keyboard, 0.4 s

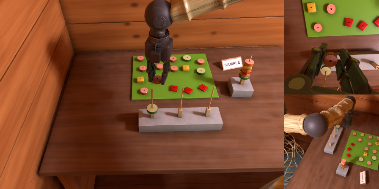R 37 562 636, 0 100 1, 95 1 -32, 33. Base. Camera 725, -3 72 69, 100 4 0

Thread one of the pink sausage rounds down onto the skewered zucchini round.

> a14 r43 s36 q14 x1
